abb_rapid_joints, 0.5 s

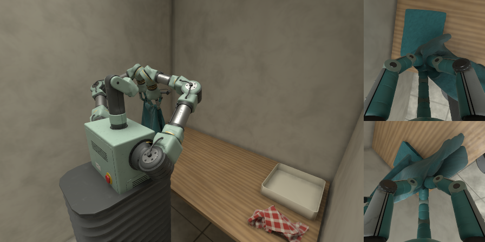R joints 122 -12 -74 86 -122 112 58, 387 209 1227, 40 24 -89, -90 -8 -43, 3, tips 0 -11 143, 7 4 142, -9 4 143. L joints 139 64 -104 105 -136 131 -64, 462 428 1227, 40 24 -89, 60 -80 5, 4, tips 0 12 144, 8 -3 144, -7 -6 143. Torso joints 355. Base. Camera -266 -625 1531, 68 64 -36, 69 -72 2
T_ROB_R: MoveAbsJ [122.1,-11.7,-73.6,85.6,-121.9,111.7,57.9], vmax, fine, tool0;
T_ROB_R: g_MoveTo 2.8;
T_ROB_R: Set_thumb [0.0,-10.7,143.5];
T_ROB_R: Set_index [7.0,3.9,142.4];
T_ROB_R: Set_middle [-8.7,3.6,142.6];
T_ROB_L: MoveAbsJ [138.8,63.7,-104.2,105.4,-136.0,130.9,-63.6], vmax, fine, tool0;
T_ROB_L: g_MoveTo 4.5;
T_ROB_L: Set_thumb [0.0,12.3,143.9];
T_ROB_L: Set_index [8.3,-2.7,143.9];
T_ROB_L: Set_middle [-7.1,-6.4,143.3];
Set_torso [355.2];
Set_base [0.0,0.0,0.0];

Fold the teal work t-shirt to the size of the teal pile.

T_ROB_R: MoveAbsJ [122.2,-11.7,-73.5,85.8,-121.9,111.8,58.1], vmax, fine, tool0;
T_ROB_R: g_MoveTo 15.5;
T_ROB_R: Set_thumb [0.0,9.0,130.6];
T_ROB_R: Set_index [-16.7,-10.2,122.5];
T_ROB_R: Set_middle [16.4,-9.6,122.7];
T_ROB_L: MoveAbsJ [139.1,63.9,-104.2,105.7,-136.1,131.1,-63.6], vmax, fine, tool0;
T_ROB_L: g_MoveTo 18.3;
T_ROB_L: Set_thumb [0.0,-9.2,131.3];
T_ROB_L: Set_index [-19.3,10.8,121.1];
T_ROB_L: Set_middle [17.5,9.9,122.1];
Set_base [31.5,68.5,12.1];
